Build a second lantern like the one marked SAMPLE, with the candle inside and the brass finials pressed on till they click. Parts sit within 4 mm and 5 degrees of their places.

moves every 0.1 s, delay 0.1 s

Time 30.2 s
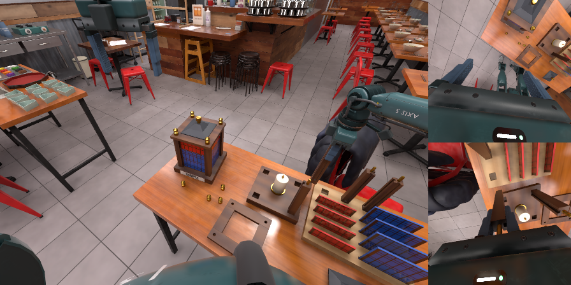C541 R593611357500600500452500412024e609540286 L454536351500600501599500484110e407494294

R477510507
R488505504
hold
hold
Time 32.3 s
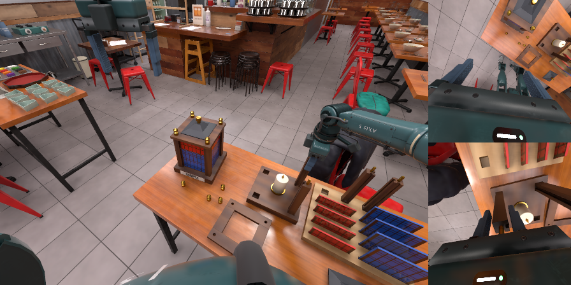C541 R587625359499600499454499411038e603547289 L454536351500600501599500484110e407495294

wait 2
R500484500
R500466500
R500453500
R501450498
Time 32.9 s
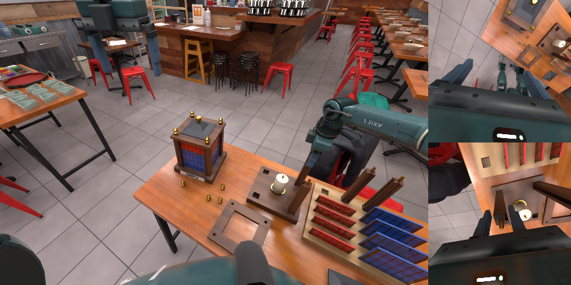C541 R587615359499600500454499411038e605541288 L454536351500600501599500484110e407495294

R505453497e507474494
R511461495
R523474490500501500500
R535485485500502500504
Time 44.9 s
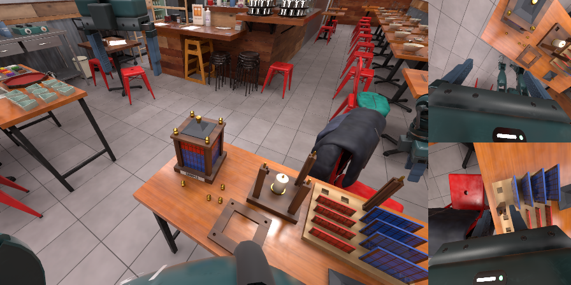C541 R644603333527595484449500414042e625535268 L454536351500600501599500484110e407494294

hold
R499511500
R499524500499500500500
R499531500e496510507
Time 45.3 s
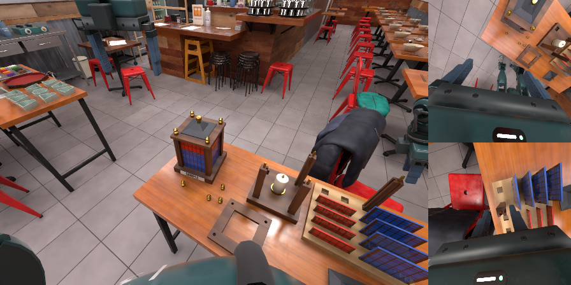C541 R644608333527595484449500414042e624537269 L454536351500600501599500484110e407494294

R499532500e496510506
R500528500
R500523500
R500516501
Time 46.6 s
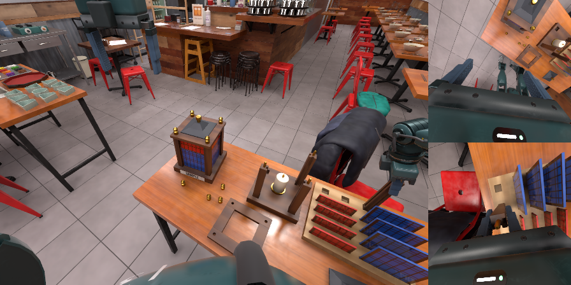C541 R644623333527595483449499414024e622543272 L454535351500600501599500484110e407494293

hold
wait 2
R500484500
R499468501
R495462506500497500500
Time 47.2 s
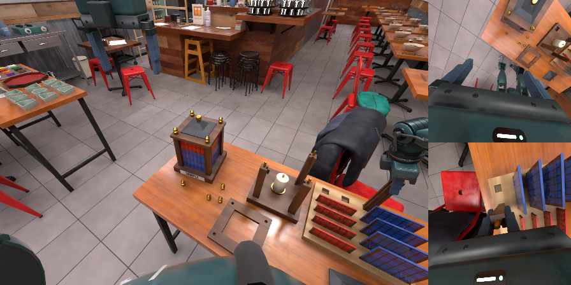C541 R644618333527595484449500414024e623540271 L454535351500600501599500485110e407494293

R491467512500493500500
R485478521500489500500
R480491527500486500500
R477498530500483500500
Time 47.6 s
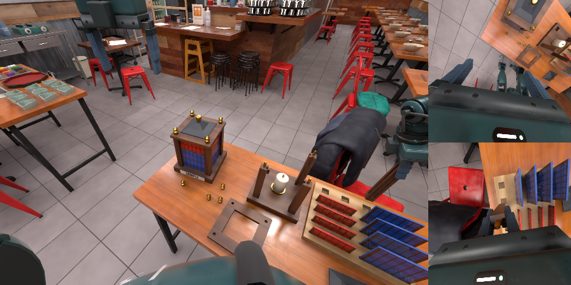C541 R639606340529595487460500408024e620536275 L454535351500600501599500485110e407494294

R475500530500482500500
R473501529500482500500
R472502528500482500500
R472502526501482500500
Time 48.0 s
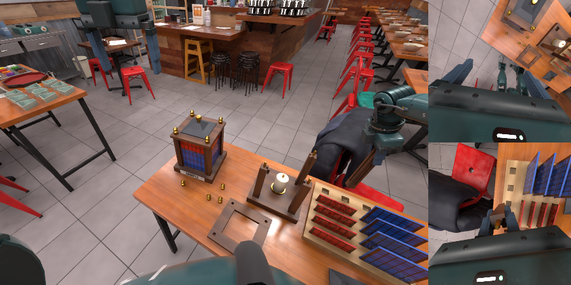C541 R627606352531595495486499401024e612537283 L454535351500600501599500485110e407494293

R471501525501481500500
R469501523500481500500
R468501522500482500500
R468501520500482500500
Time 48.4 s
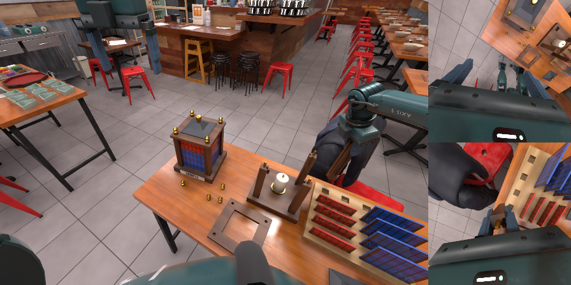C541 R614607363531595504514499401024e605538288 L454535351500600501599500484110e407494294

R467501518500482500500
R466501517500482500500
R465501515501482501500
R464501514501481501500
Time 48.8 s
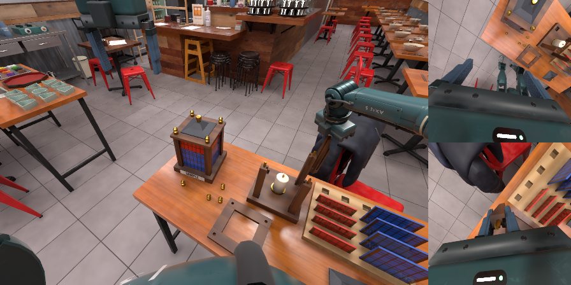C541 R599608370529595512541499409024e599538292 L454535351500600501599500484110e407494293

R464501512500481500500
R463501510500482500500
R461501508500482500500
R461501507500482500500
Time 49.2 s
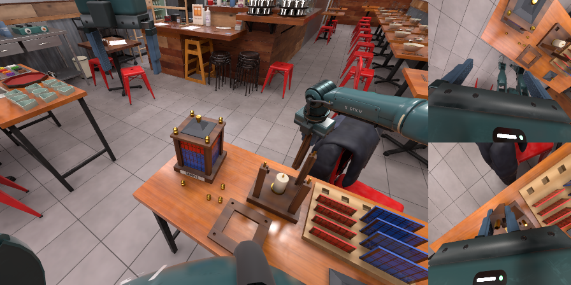C541 R583608375524595520565500424024e594539295 L454535351500600501599500485110e407494293

R460502506500482500500
R461505504500483500500e487499506
R464508502500484500500
R471509500500487500500
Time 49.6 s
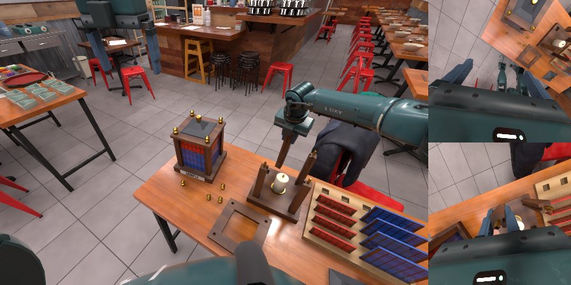C541 R566610377518595526582500443024e588539298 L454535351500600501599500485110e407494293

R478508500500491501500
R489504500500495501500
hold
R500500500
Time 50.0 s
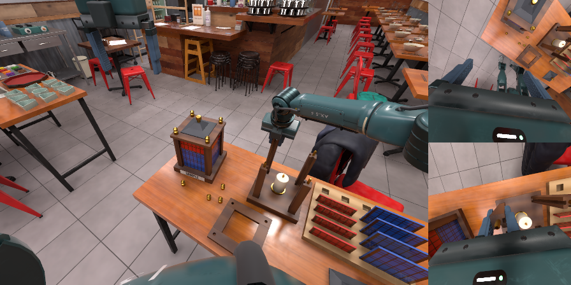C541 R558613377514595527589500454024e586540298 L454535351500600501599500484110e407494293

hold
R500501500
R500508499
R500514498
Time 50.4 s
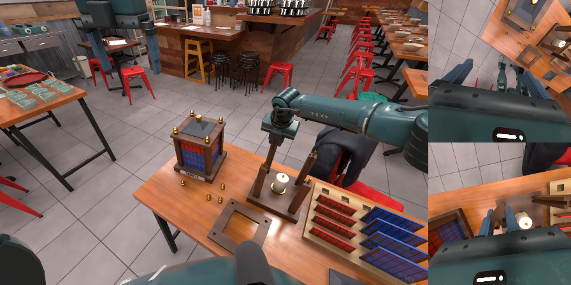C541 R558614376514595527589501454024e586541298 L454535351500600501599500484110e407494294

R500515499500499499500
R501512500
R500507500500500500500
hold
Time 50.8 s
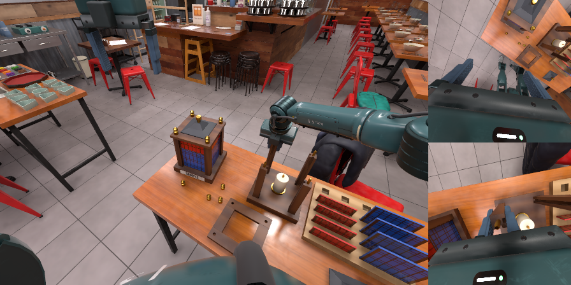C541 R558619376514595528589500454024e585544298 L454535351500600501599500485110e407494293

R500499500
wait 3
R500505500
R500510500
R500511500
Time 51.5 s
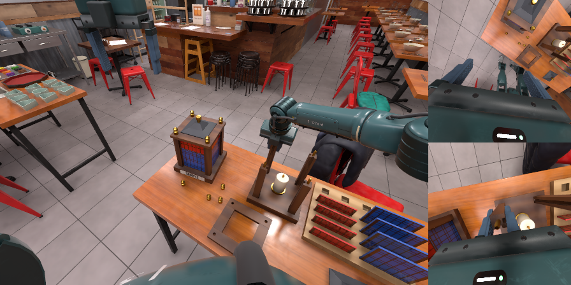C541 R558621376514595527589500454024e585545299 L454535351500600501599500485110e407494294

R500508500500500500514
R500504500
hold
hold
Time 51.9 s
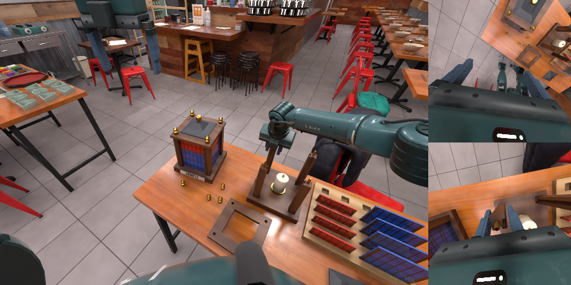C541 R558624376514595527589500454038e584546299 L454535351500600501599500484110e407494294

hold
hold
hold
R500482500
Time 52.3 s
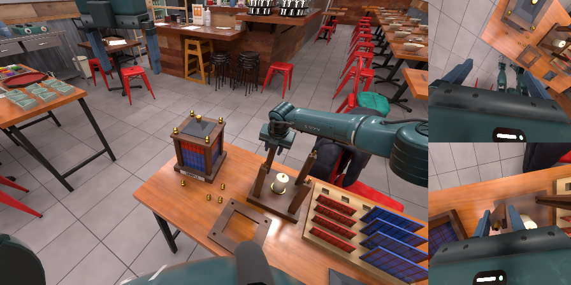C541 R558624376514595527589500454038e584546299 L454535351500600501599500484110e407494294

R500464500
R500451500
R501449498
R505451496499503500500
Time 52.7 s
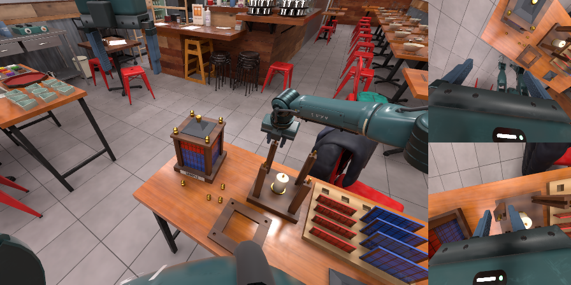C541 R558607376514595528589500454038e588536298 L454535351500600501599500484110e407494294

R510460492498506501500
R517476487498509501500
R525491482498513501484
R530503478497516502500
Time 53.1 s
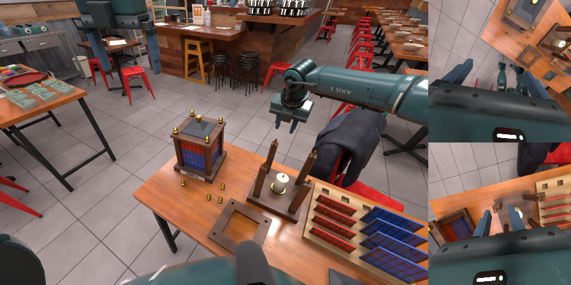C541 R564593372516596524583500445037e595529294 L454535351500600501599500484110e408494294

R533508476497518503500
R534510475497519502500
R534511475498519502500
R534511475498519503500e524500481
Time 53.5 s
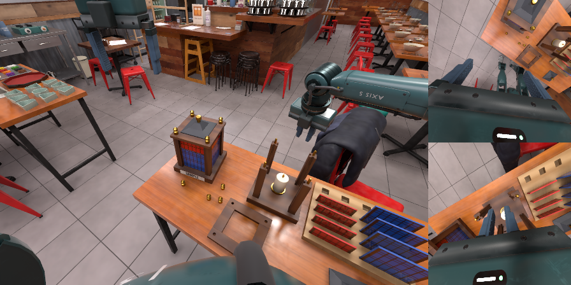C541 R578596362518597516565500424022e606530287 L454535351500600501599500484110e407494293

R534511475498518503500
R533510475498518503500
R533512475498519503500
R533515475498519503500
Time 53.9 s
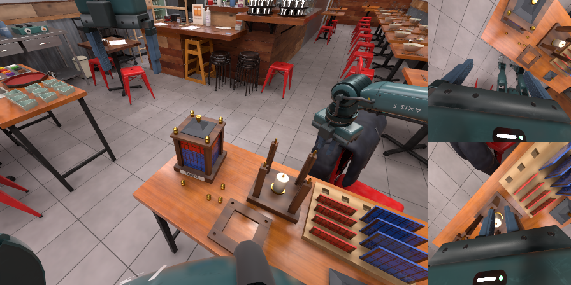C541 R593601351517598508542500409022e616531278 L454535351500600501599500484110e407494293

R533517475498518504500
R533517476499518504500
R533517476500519503500
R533516476500519503500
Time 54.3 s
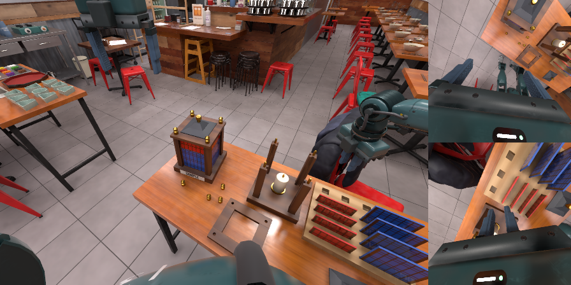C541 R608608340513599502515500401022e624535269 L454535351500600501599500485110e407494293

R533517475500518504500
R533517476500518504500
R533517476500519503500
R532517476500519503500
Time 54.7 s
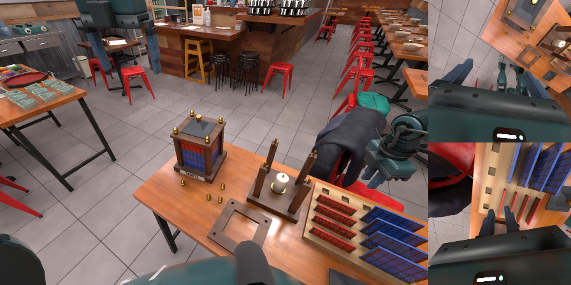C541 R622615330508600499486500401022e630539258 L454535351500600501599500485110e407494293

R532516476501518503500e509503479
R532516477501517503500
R529516479501516503500
R523514484501514502500
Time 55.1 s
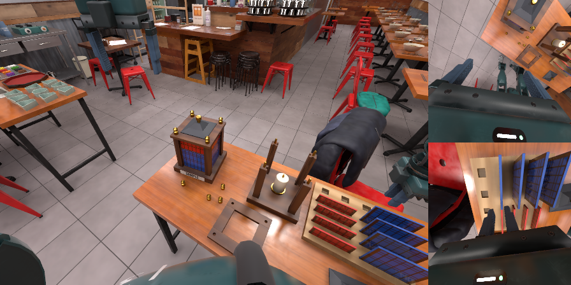C541 R636623320503600498460500408022e633541250 L454535351500600501599500484110e407494294

R517510489501510502500
R509505494501505501500
hold
hold
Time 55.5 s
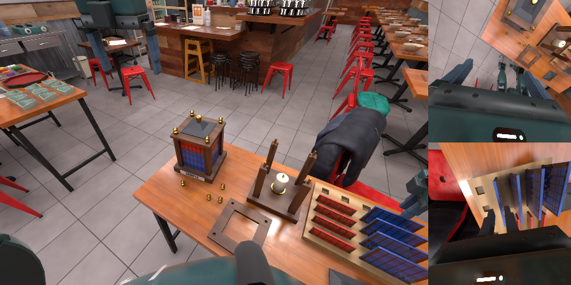C541 R643626315500600500449500414022e634542247 L454535351500600501599500485110e407494294

hold
R498509500
R497519500
R498522500500499499500
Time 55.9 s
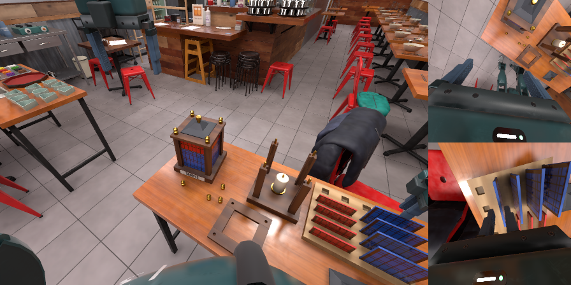C541 R642629316500600500449500414022e634543248 L454535351500600501599500485110e407494294

R500519500
R500515500
R500510500
R500505500
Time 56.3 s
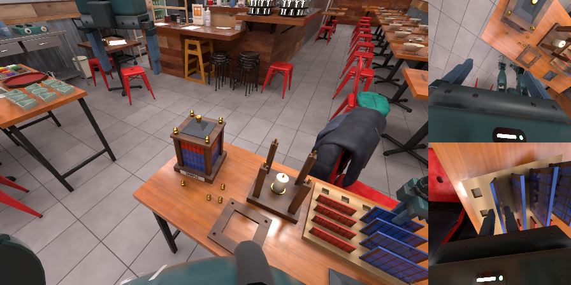C541 R642637315501600500450500413022e633546250 L454535351500600501599500484110e407494294

hold
hold
R500500500500500500478
hold
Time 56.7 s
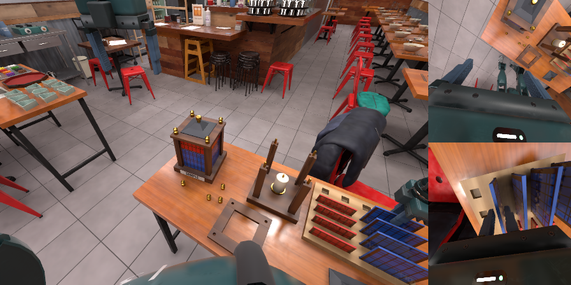C541 R642637315501600500450500413017e633546250 L454535351500600501599500484110e407494293

hold
hold
R500500500
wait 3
R500484500
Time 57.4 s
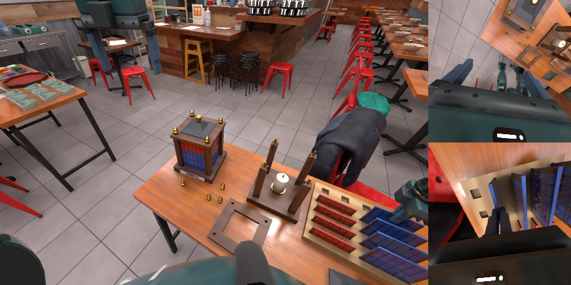C541 R642637315501600500450500414005e633546250 L454535351500600501599500484110e407494294

R499467500
R495456502501496500500
R490456504500492500500
R484465508499488501500e501488499
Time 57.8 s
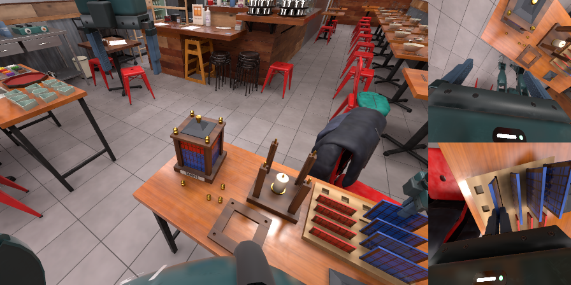C541 R640623316501600501453501412005e635541245 L454535351500600501599500485110e407494294

R479476510499485501500e499491505
R476481511500483500500e497492507
R476481512500482500500
R475481512500481500500
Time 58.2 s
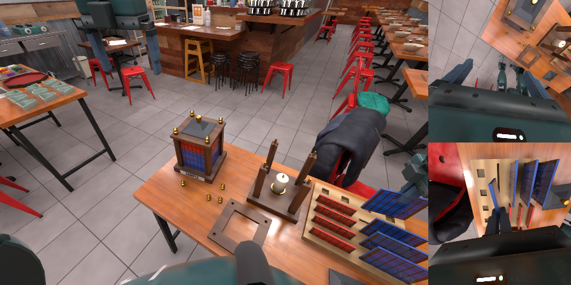C541 R631612320501600501475501403005e634537248 L454535351500600501599500485110e407494293

R475481512500482500500
R476481512500482500500
R476481512499482500500
R475481512499482500500
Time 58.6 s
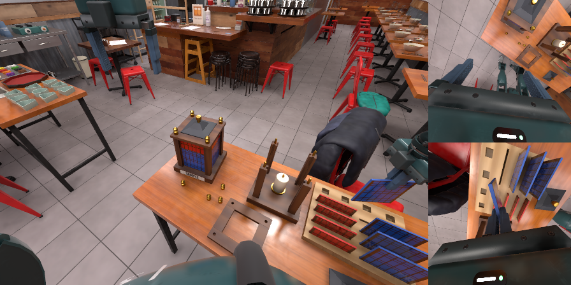C541 R620604325501600500503500400005e632534253 L454535351500600501599500485110e407494293

R475480512500482501500
R475481512500481501500
R476481511500481500500
R476481512500482500500
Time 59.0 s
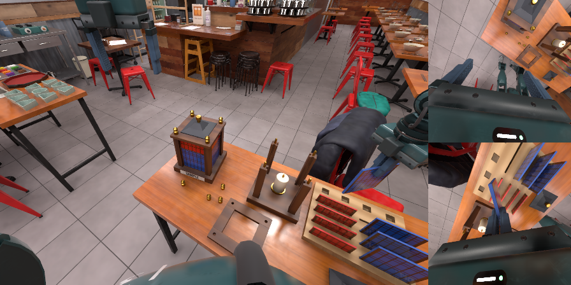C541 R609595331500600500531500405005e629532259 L454535351500600501599500484110e407494294

R475481512500482500500
R475481512500482500500
R476481511500482500500e489490517
R476481511500482500500e488489517
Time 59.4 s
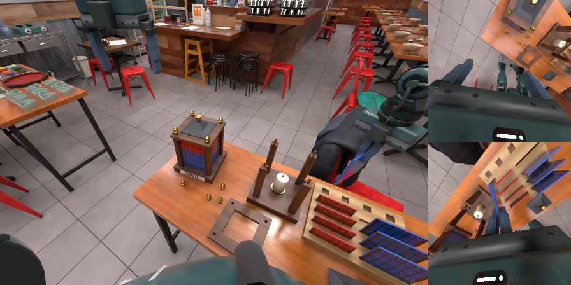C541 R599587335500600500555500417005e625528266 L454535351500600501599500484110e407494293

R476481512500482500500e487489517
R476481512500482500500
R477484511500483500500
R478493510500484500500
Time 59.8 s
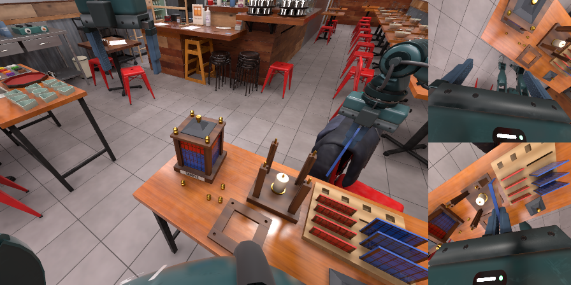C541 R588579340501600500576500435005e619524273 L454535351500600501599500484110e407494293

R480502510500485500500
R484507508500488500500
R489508506500492501500
R494505503500496501500
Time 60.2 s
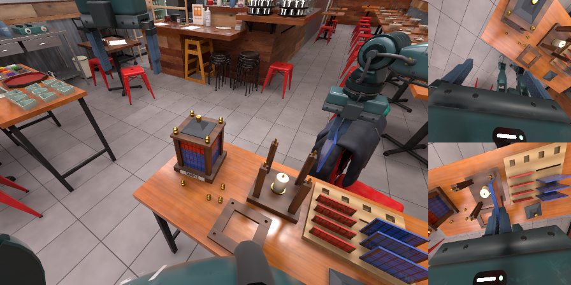C541 R580579344500600500587500452005e615525278 L454535351500600501599500484110e408494293

hold
hold
hold
R500510500500500499500
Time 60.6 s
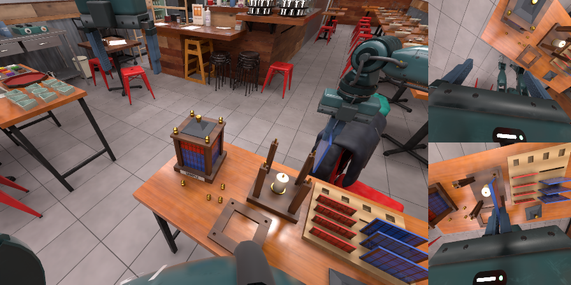C541 R579580345500600500588500453005e615525278 L454535351500600501599500484110e407494293

R499519499
R499522499501500499500
R500519500
R500516500
